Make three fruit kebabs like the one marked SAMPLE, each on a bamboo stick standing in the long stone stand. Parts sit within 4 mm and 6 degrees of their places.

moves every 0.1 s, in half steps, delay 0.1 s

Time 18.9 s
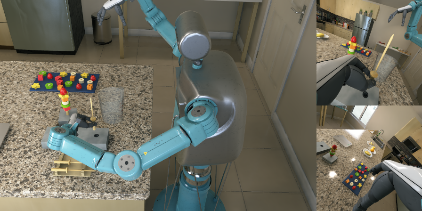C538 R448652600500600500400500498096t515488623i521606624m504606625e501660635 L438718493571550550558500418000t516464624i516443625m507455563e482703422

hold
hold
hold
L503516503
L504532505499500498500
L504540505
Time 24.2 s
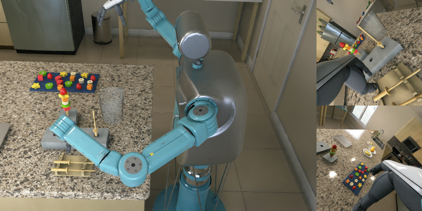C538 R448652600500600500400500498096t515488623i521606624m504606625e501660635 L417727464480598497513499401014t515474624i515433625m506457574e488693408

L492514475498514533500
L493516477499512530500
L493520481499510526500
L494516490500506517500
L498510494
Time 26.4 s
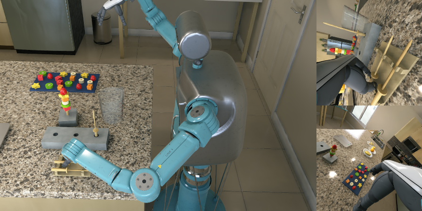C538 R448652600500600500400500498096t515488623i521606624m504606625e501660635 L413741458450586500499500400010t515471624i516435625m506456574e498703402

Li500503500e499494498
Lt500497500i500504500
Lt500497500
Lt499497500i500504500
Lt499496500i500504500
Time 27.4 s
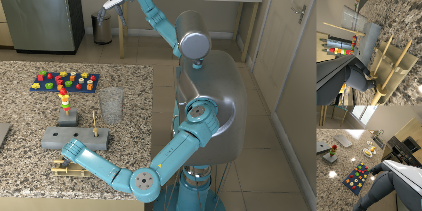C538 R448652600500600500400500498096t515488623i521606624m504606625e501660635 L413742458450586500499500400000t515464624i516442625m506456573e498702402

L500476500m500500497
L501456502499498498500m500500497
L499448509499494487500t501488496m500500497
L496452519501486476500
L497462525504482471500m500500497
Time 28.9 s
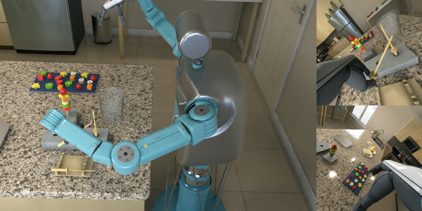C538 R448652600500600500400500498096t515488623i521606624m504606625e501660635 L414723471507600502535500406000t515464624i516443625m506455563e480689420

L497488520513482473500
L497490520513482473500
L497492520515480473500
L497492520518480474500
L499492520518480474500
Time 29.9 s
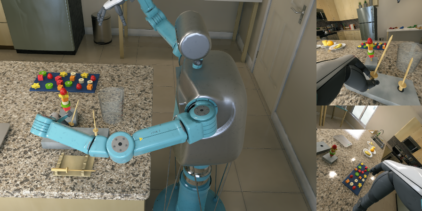C538 R448652600500600500400500498096t515488623i521606624m504606625e501660635 L415717484545581538565500424000t515464624i516443625m506455563e475690430

L501500519522480479500t503488496
L501500519522480481500
L501504519524482480500
L501508519523484482500
L502510516520486486500
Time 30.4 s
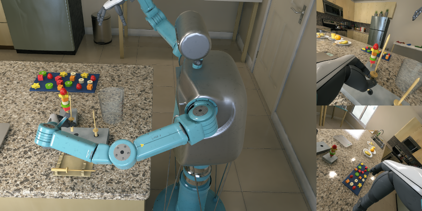C538 R448652600500600500400500498096t515488623i521606624m504606625e501660635 L415717489550561561577500436000t517464624i516443625m506455563e478697428

L502510510513490490500t500492498i501507498
L501510504t499495499i500504499
L500506500502498499500m500500501
Lt500495499
L500502500i501505498m500501502
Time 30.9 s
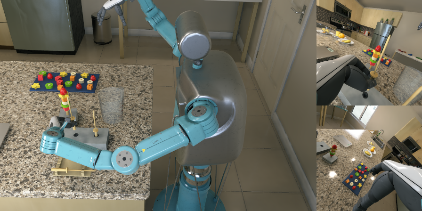C538 R448652600500600500400500498096t515488623i521606624m504606625e501660635 L415718492550550571582500442001t516465624i516442626m506455563e480702427

hold
hold
hold
L501514502501500502500
L501530504
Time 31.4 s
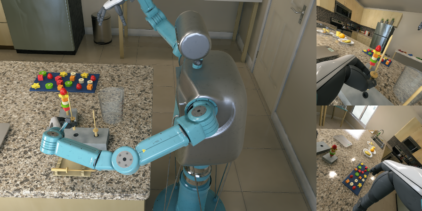C538 R448652600500600500400500498096t515488623i521606624m504606625e501660635 L415719492550550571582500443001t516465624i516442625m507456565e480702427

L503536503501500502500
L503532501501500502500
L501526502
L500518500
L500514500
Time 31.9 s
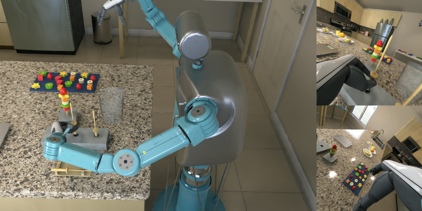C538 R448652600500600500400500498096t515488623i521606624m504606625e501660635 L416726493549550571582502443001t516465624i516442625m507456565e481706428

L500510500
hold
Lt500493498i501506498
Lm500499499
Li501507498
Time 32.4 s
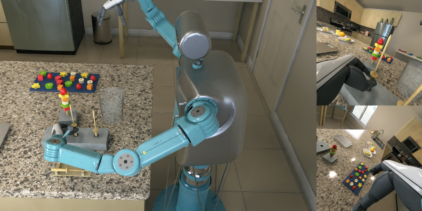C538 R448652600500600500400500498096t515488623i521606624m504606625e501660635 L416728493549550571582502443001t516465624i516442625m507456565e481707429

L500500500m500499498
L500506500
L500516500
L500524500
L500526500
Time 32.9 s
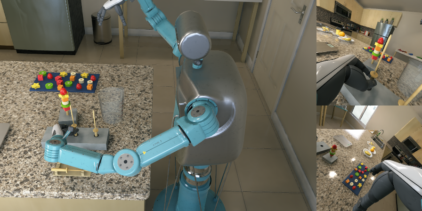C538 R448652600500600500400500498096t515488623i521606624m504606625e501660635 L416730493549550571582502443001t516465624i516443625m507455563e481707429

L500522500
L500516500
L500510500
hold
hold
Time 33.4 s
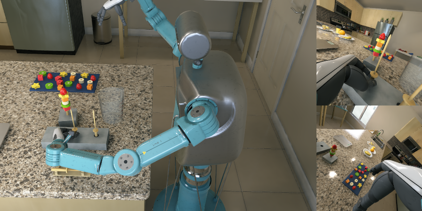C538 R448652600500600500400500498096t515488623i521606624m504606625e501660635 L416735493549550571582502443001t516465624i516443625m507455563e481709431

Lt500494498i500505498
L499498496t500498500i500502500
L495496491t500501500i500499500
L489494483t500501500i500499500
L481488473t500502500i500498500
L478480466t500503500i500497500
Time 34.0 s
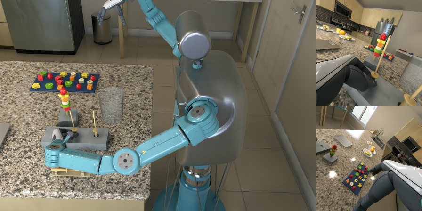C538 R448652600500600500400500498096t515488623i521606624m504606625e501660635 L415734491549550571582502443003t516466625i516441625m507455563e480708431

L485474472493504505500t500508500i500492500m500502503
L495472481487510510500t499507500i499493500m500501504
L501474480481516516500m500501508
L502478478475518518500m500500505
L501482476474518521500
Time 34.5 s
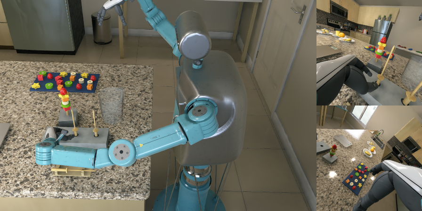C538 R448652600500600500400500498096t515488623i521606624m504606625e501660635 L412729484549559564578503437013t516473625i515433625m507456567e476699434

L501486476476518522500m500500502
L501490476476520522500
L503490475476520522500m500500502e498472488
L504492477479520523500m500500502
L503494475480518525500m500500502
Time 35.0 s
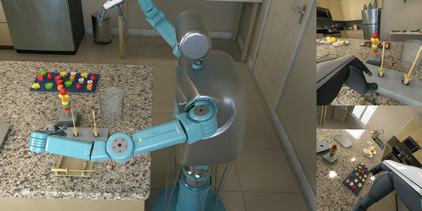C538 R448652600500600500400500498096t515488623i521606624m504606625e501660635 L412726477544580540566502425014t515474625i515433625m507457571e475692432

L504494477480518525500m499500502
L503496475480518527500
L506498476482520526500
L506498476484520525500
L505498474485520527500
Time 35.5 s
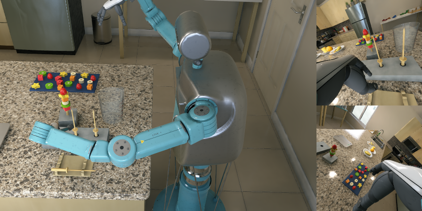C538 R448652600500600500400500498096t515488623i521606624m504606625e501660635 L412725470529594519551501414014t515474625i515433625m506457574e477690425

L505500474486518529500
L505502474486518529500
L505502474487518528500
L507502474487520528500
L507502474490520530500e526502462
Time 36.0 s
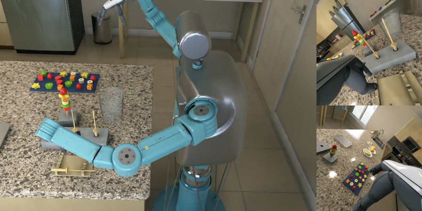C538 R448652600500600500400500498096t515488623i521606624m504606625e501660635 L413725462505600503536501407014t515474625i515433625m506457574e482691416

L507504474490520530500
L507506474493518531500
L506508472493518531500
L505508470493520531500
L506510472495520530500
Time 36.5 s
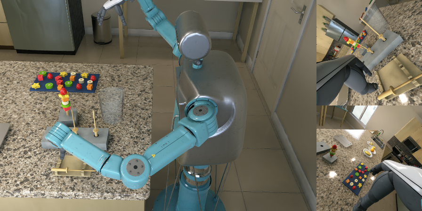C538 R448652600500600500400500498096t515488623i521606624m504606625e501660635 L413727455477597496519500402014t515474625i515433625m506457574e490693406

L506514472497518531500
L505516474498516529500
L505518479498514522500
L501516487499510513500
L500512494500504506500
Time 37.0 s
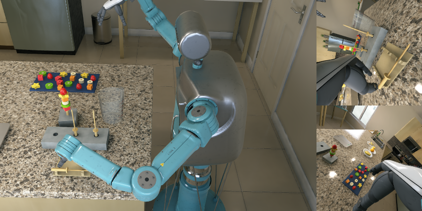C538 R448652600500600500400500498096t515488623i521606624m504606625e501660635 L414730448452588499503500400014t515474625i515433625m506457574e499697399

L499506498
L500502500500500500500
hold
hold
L500518504500502500500t500497499i500502499
L498532505t500493499i501506499m500500499
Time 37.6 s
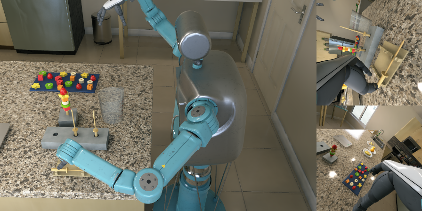C538 R448652600500600500400500498096t515488623i521606624m504606625e501660635 L413731447450587500501500400014t515474625i515433625m506457574e500698398

L498540505499502498500t500497500i500502500m500500501
L498536501t500495499i500505499m500500499
L500530500t500502501i500499501m500500501
L500524500t500502500
Li500498501
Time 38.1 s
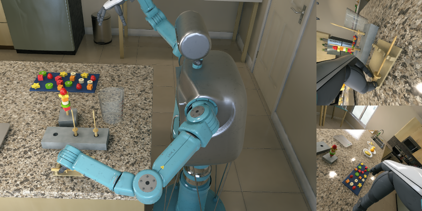C538 R448652600500600500400500498096t515488623i521606624m504606625e501660635 L413740448450587500499500400006t515469624i516437625m506457573e500701400

L500506500
hold
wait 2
L500500500t500495500i500506500
L500502500
Li500506499
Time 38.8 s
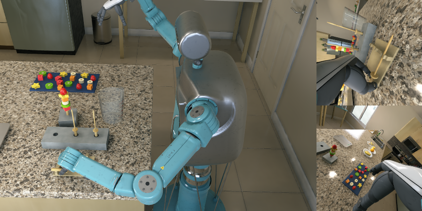C538 R448652600500600500400500498096t515488623i521606624m504606625e501660635 L413742448450587500499500400009t515471624i516436626m506457574e500702400

Lt500496500i501507499
Lt500497500
Lt500499500i500501500
Lt500496499i500504499
Lt501492498i501507498m500500497
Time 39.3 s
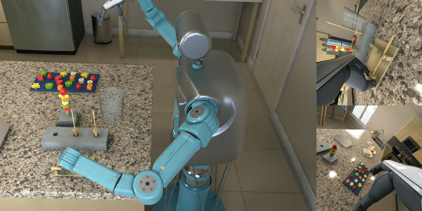C538 R448652600500600500400500498096t515488623i521606624m504606625e501660635 L413742448450587500499500400000t515465624i517445625m506457574e500702400

Lt500499500i500501500m500499500
Lt499498501i500502501
Lt499499501m500500502
Lt499497500
Lt500498499i500504499
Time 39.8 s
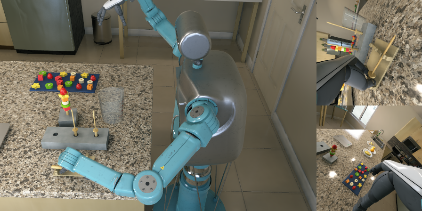C538 R448652600500600500400500498096t515488623i521606624m504606625e501660635 L413742448450587500499500400000t515462625i516447626m506456574e500702400

Lt500499499i500502499
L500498500t501500500i500499500
L500496500t500501500
L500492500i500496501
L500488500t499501500i499495501e499488496
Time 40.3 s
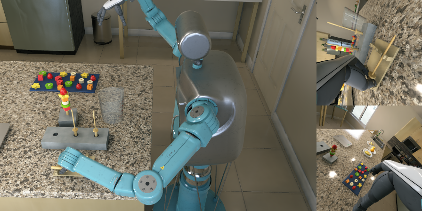C538 R448652600500600500400500498096t515488623i521606624m504606625e501660635 L413742448450587500499500400000t516465625i517448626m506457575e500702400

L500480500t500502500i499492501
L500474500t500508499i498483500
L500468500t500510499i498483498
L500474500t500507499i499489498
Lt500502500i500497499
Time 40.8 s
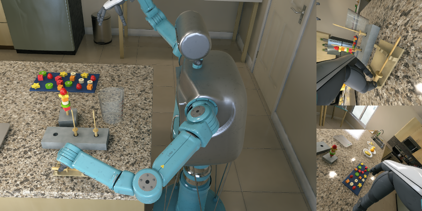C538 R448652600500600500400500498096t515488623i521606624m504606625e501660635 L413736448450587500499500400010t515471624i515436626m506457575e499699399

L500496500
Li500502500
L500500500
L500498500t500498500i500502500
L500484500t500496499i500503499m500500499
L500468500t500498500i500501500m500499500
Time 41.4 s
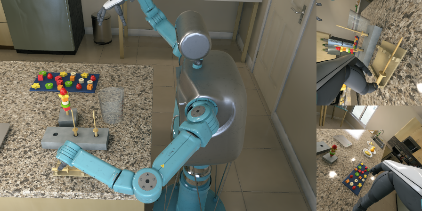C538 R448652600500600500400500498096t515488623i521606624m504606625e501660635 L413734448450587500499500400013t515473624i515433625m506457574e499699399

L500476500t500497499i500503499
L500494500t501494499i501507499m500500498
L500506500t500501500i500500501m500500501
L500510500t500499500i500501500m500501500
Lt499504501i499497501m500500501
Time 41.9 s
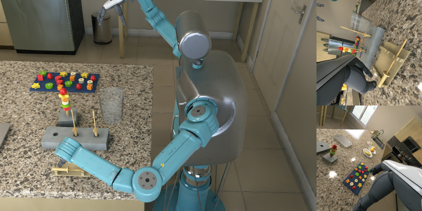C538 R448652600500600500400500498096t515488623i521606624m504606625e501660635 L413731448450587500499500400005t516467623i516439625m506456573e499697399

hold
hold
Li500499500
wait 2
L503516501
L505532502501502502500
